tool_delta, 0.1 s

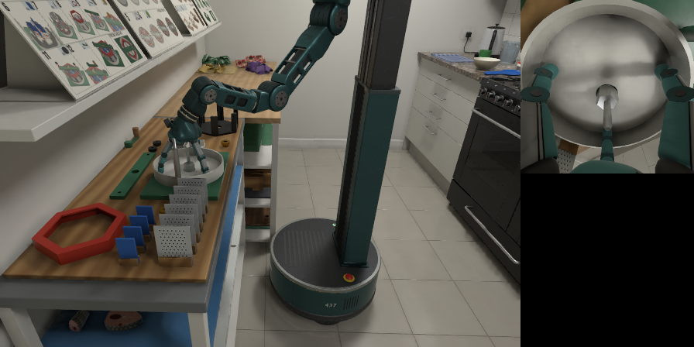R -221 479 954, 2 100 0, 96 -2 28, 148, tips 0 -86 152, 73 42 152, -73 42 153. Base. Camera 527, 0 47 88, 100 0 0

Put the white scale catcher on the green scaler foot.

R500501494500500500496t500508501i495497500m505497500
